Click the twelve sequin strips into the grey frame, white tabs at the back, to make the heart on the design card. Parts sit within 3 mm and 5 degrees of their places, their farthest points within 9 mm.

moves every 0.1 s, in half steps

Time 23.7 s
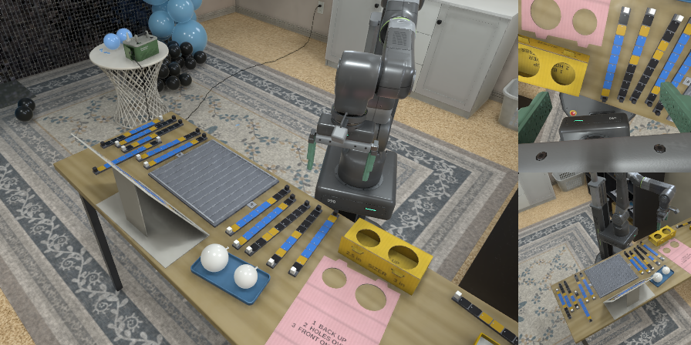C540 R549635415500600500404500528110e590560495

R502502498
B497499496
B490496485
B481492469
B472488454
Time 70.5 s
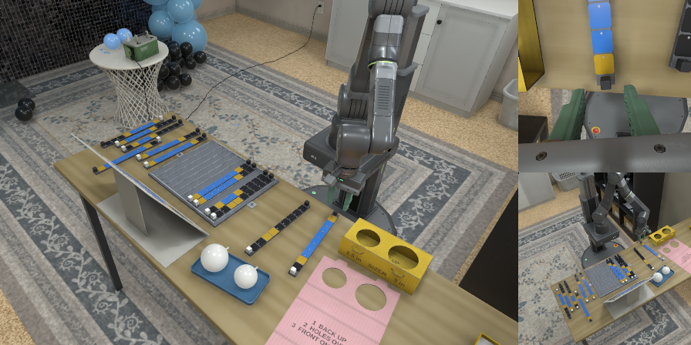C540 R565698453500600500417500555038e587569507

hold
hold
R500514502500500500489
R500528502
R500538502
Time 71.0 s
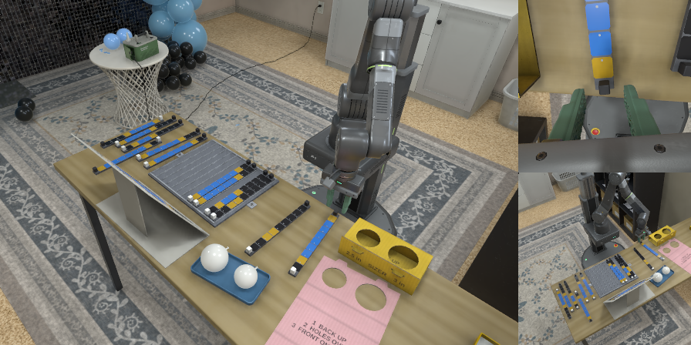C540 R564701453500600500417500555038e586570505

R500538502
R500530500
R500520500
hold
hold
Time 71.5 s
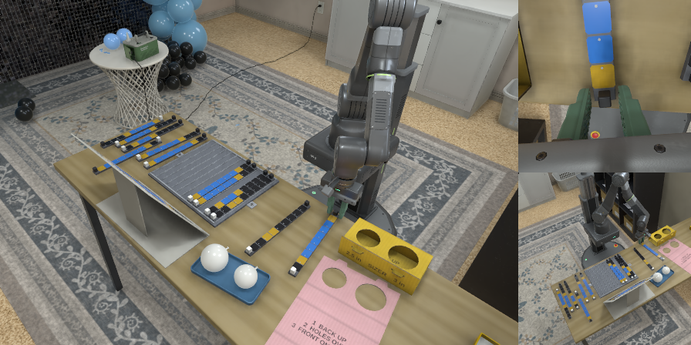C540 R564707453500600500417500555027e586573500

hold
R500502502500500500473
hold
hold
hold
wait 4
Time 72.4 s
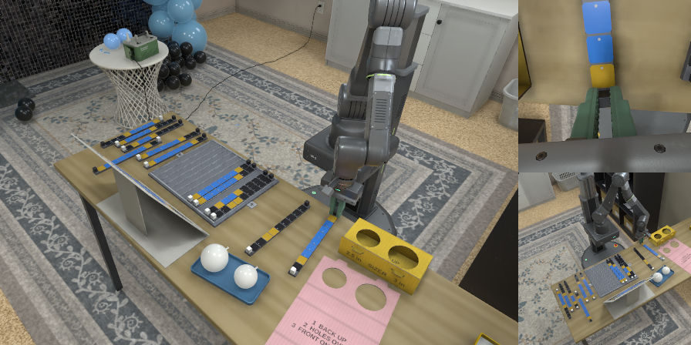C540 R564707453500600500417500555011e586573500

R500486502498500500500
R496472504496500502500
R480454516492502506500
R462446532488504508500
R437458553490504506500
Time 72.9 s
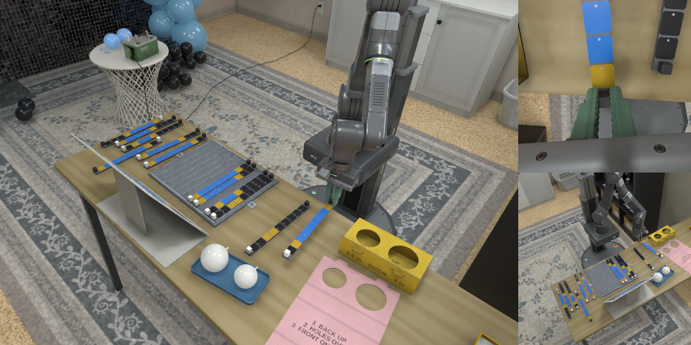C540 R559697457496600494418500557011e586567511

R421482569496504504500
R413498575500506502500
R411504577500506502500
R411506577500506502500
R413504577500506502500
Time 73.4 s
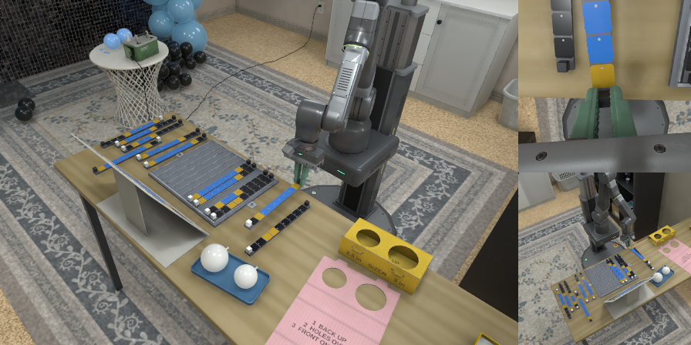C540 R536696477495600493421501561011e577564521

R413504577500506500500
R411506577502506500500
R411506577502506502500
R413506577502506502500
R413504577500506502500
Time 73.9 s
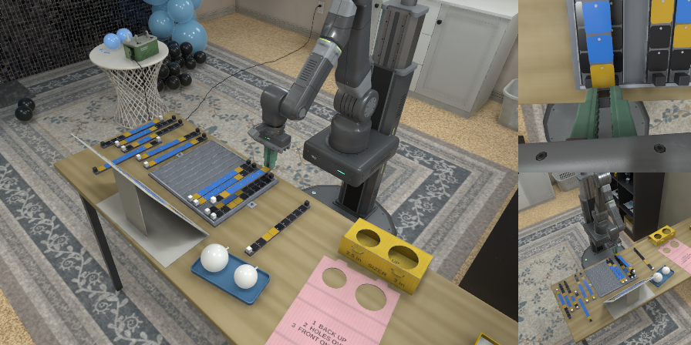C540 R513696497495600493424501565011e567565526

R411506577500506502500
R417506573
R427504563502504500500
R446504547502504500500
R466504530
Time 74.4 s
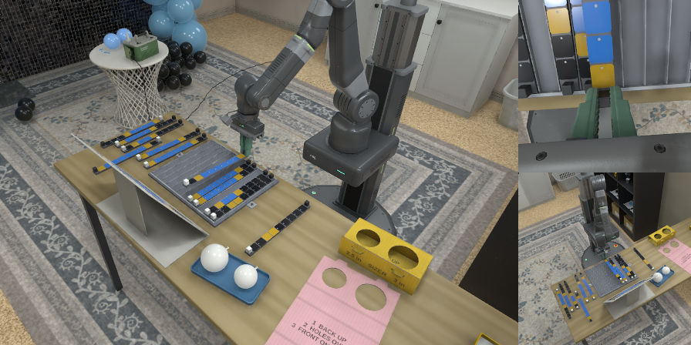C540 R494697513495600493427501568011e555568531

R486502514
hold
hold
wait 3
R502502498
hold
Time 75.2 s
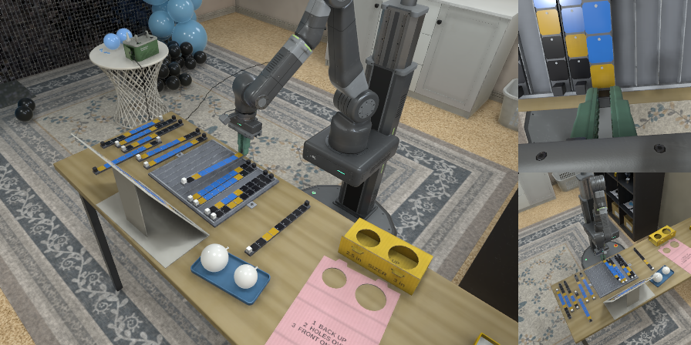C540 R493697514495600494427500568011e554568531

hold
hold
R500512500502500498500
R500524498504500496500
R500532498504500496500
R502530500504500498500
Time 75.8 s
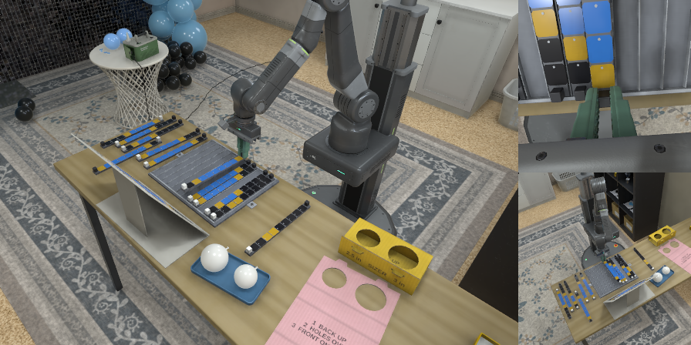C540 R493701514497600496427500568011e550570528

R502522500
R502514500
R502508502500500498500
R504506504502500498500
R504504502504500498500
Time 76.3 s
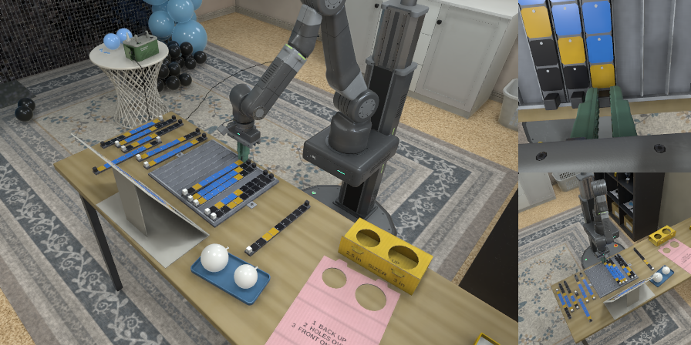C540 R493705514498600498427500568011e547572526

R504502500504500496510
R502502502502500496506
R502502502
hold
hold
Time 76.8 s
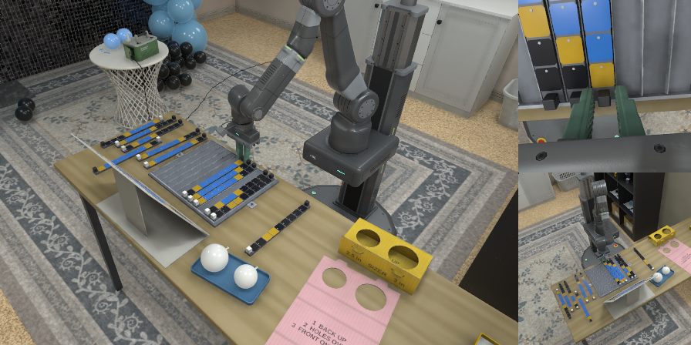C540 R493705514500600500427500568021e546572526

hold
hold
hold
R492494490
R478486474
R456486452
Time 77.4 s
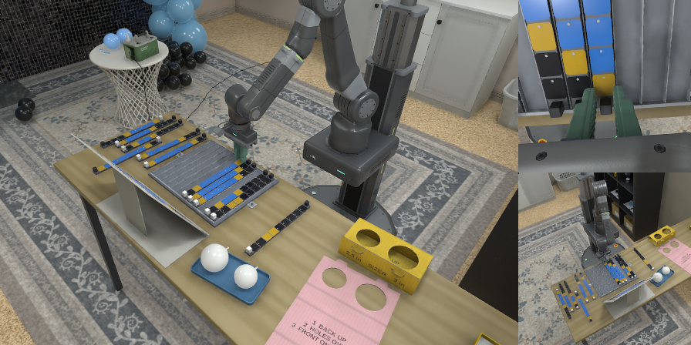C540 R490703510500600500427500568017e546573525

R439490433500500500483
R429494423
R431498425
R445508441
R462516460500502502500
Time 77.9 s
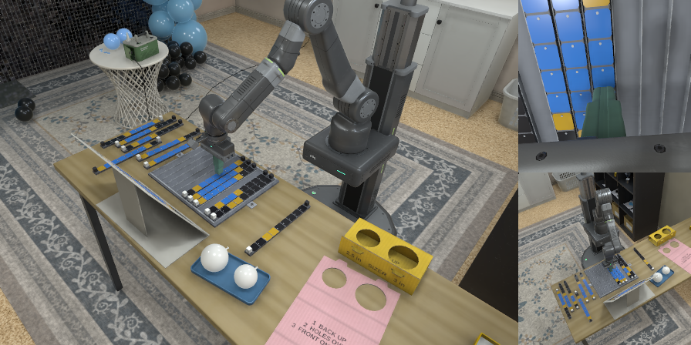C540 R473703493501600500427500568000e537581516

R482520480
R496520494
R502518502
R502520502
R502526502
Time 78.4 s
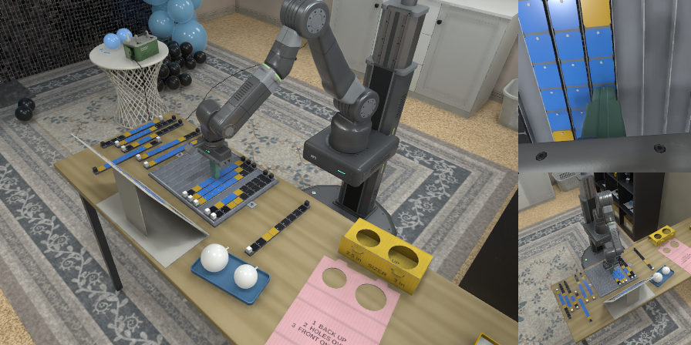C540 R472705491500600500427500569000e534583513

R502534502
hold
hold
R502514502
R506492500500500498527
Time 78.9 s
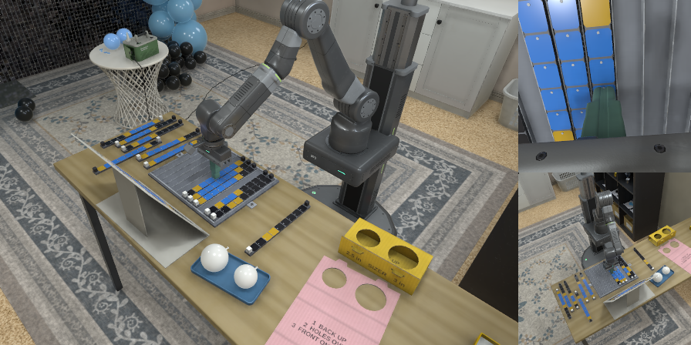C540 R472705491500600500427500569000e534584513

R526468492
R552448480
R578460471
R594482465
R602498461
